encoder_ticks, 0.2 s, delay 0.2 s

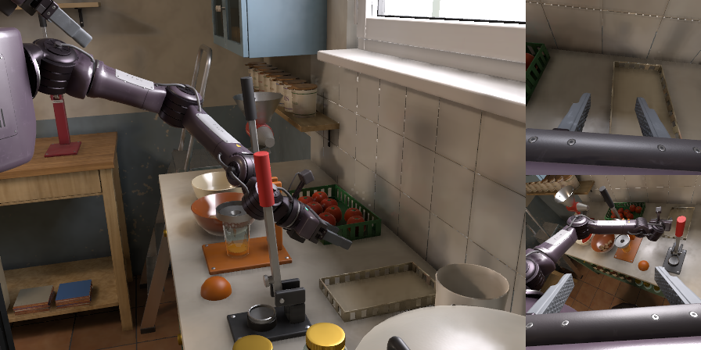R joints 116 40 -64 110 -64 39 -54, 371 46 600, 0 76 -65, 92 -26 -30, 110. L joints 55 51 -77 73 -18 -61 -62, 665 457 122, 57 61 -54, 73 -69 0, 60. Torso joints 863. Camera 1068 -497 628, -50 80 -33, 85 52 -3
3370,2502,1317,3299,1317,2491,1429,110,2669,2626,1171,2884,1838,1352,1348,60,863

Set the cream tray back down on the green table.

3372,2501,1316,3298,1316,2491,1429,110,2672,2644,1200,2929,1790,1322,1369,110,862
